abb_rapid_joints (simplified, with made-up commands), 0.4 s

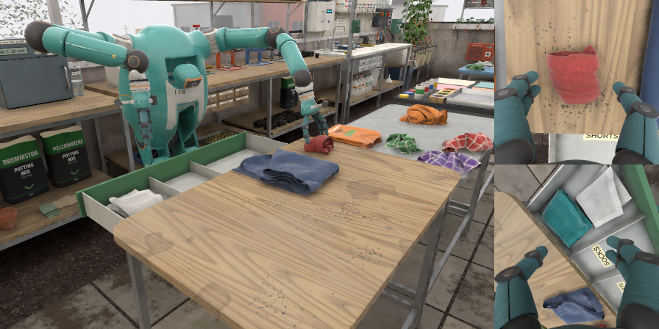R joints 85 92 -82 118 87 -72 -104, 417 -370 955, 15 -8 -98, -85 49 -17, 89, tips 0 -54 146, 12 52 147, -12 53 146. L joints 96 49 -110 69 -84 45 -43, 642 251 860, 34 1 -94, 7 -100 2, 113, tips 0 65 146, 12 -65 147, -12 -65 147. Torso joints 482. Base. Camera 1399 -901 1317, -65 65 -39, 71 70 -1
T_ROB_R: MoveAbsJ [84.7,92.1,-82.1,118.3,86.8,-72.4,-103.5], v10, fine, tool0;
T_ROB_R: g_MoveTo 89.1;
T_ROB_R: Set_thumb [0.0,-53.6,145.9];
T_ROB_R: Set_index [11.5,52.2,147.1];
T_ROB_R: Set_middle [-11.5,52.9,146.3];
T_ROB_L: MoveAbsJ [96.5,48.9,-109.6,69.2,-84.5,44.7,-43.2], v10, fine, tool0;
T_ROB_L: g_MoveTo 112.9;
T_ROB_L: Set_thumb [0.0,65.3,146.0];
T_ROB_L: Set_index [11.5,-64.8,147.0];
T_ROB_L: Set_middle [-11.5,-64.6,147.0];
Set_torso [481.7];
Set_base [0.0,0.0,0.0];

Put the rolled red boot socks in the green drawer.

T_ROB_R: g_MoveTo 89.5;
T_ROB_R: Set_thumb [0.0,-53.1,145.8];
T_ROB_R: Set_index [11.5,52.0,147.0];
T_ROB_R: Set_middle [-11.5,53.0,146.2];
T_ROB_L: MoveAbsJ [92.3,45.3,-108.8,62.8,-84.0,42.8,-46.0], v100, fine, tool0;
T_ROB_L: g_MoveTo 112.5;
T_ROB_L: Set_thumb [0.0,64.5,146.1];
T_ROB_L: Set_middle [-11.5,-64.7,147.0];
Set_base [-0.1,-0.3,0.0];
